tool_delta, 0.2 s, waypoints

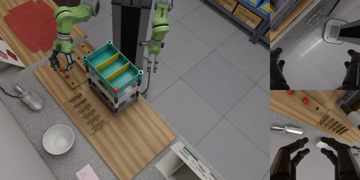R -305 970 639, -14 82 -56, 96 -1 -26, 33, tips 18 -25 146, 18 24 146, -18 24 147, -18 -24 147. L 156 1052 784, -7 100 0, -3 0 100, 126, tips 18 91 135, 18 -91 135, -18 -92 135, -18 91 135. Base. Camera 1184, 6 88 48, 100 -6 0

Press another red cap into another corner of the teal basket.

R546477520503500503501t500499500i500500501m500500500r500500500 L500500500500500500500i500500500m500501499r500500500 B500500500
